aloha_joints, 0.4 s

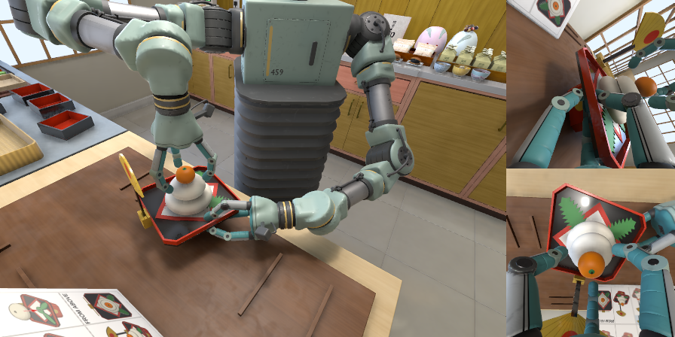R joints 110 58 -110 125 126 -98 72, 404 -280 163, 2 -1 -100, 93 38 2, 76, tips 0 -46 146, 42 19 147, -36 26 147. L joints 48 9 -71 77 -65 37 -90, 458 -227 75, -5 -99 -12, -1 -12 99, 0, tips 0 11 143, 7 -5 149, -2 -5 145. Torso joints 346. Base. Camera 816 -183 515, -77 10 -63, 8 100 5
[0.831, 0.149, -1.247, 1.346, -1.130, 0.644, -1.565, 0.00, 0.000, 0.011, 0.143, 0.007, -0.005, 0.149, -0.002, -0.005, 0.145, 1.922, 1.016, -1.912, 2.176, 2.197, -1.717, 1.262, 0.53, 0.000, -0.046, 0.146, 0.042, 0.019, 0.147, -0.036, 0.026, 0.147, 0.346, 0.000, 0.000, 0.000]

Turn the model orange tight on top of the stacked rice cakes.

[0.830, 0.148, -1.247, 1.345, -1.132, 0.640, -1.564, 0.27, 0.000, -0.014, 0.128, -0.032, 0.019, 0.108, 0.028, 0.016, 0.112, 1.927, 1.015, -1.910, 2.178, 2.203, -1.724, 1.255, 0.53, 0.000, -0.046, 0.147, 0.040, 0.022, 0.147, -0.040, 0.023, 0.147, 0.346, 0.000, 0.000, 0.000]
